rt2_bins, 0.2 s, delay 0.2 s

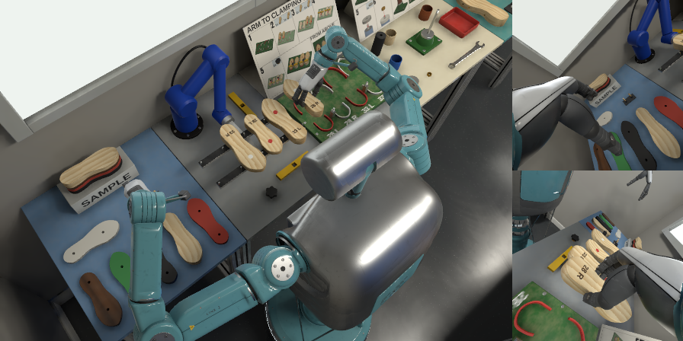R 466 -252 184, 0 1 -100, 1 100 1, 38, tips 16 20 124, 20 72 125, 4 74 125. L 399 389 331, 0 0 -100, -100 0 0, 96, tips 15 12 123, 21 -106 124, 4 -106 125. Base. Camera -130 463 1345, 37 -31 -88, -64 -77 0

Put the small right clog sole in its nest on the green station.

0 128 92 108 128 128 128 195 128 128 128 128 128 128 128 128 128 128 128 128 128 128 128 0 128 128 128 128 128 128 128 128 128 128 128 128
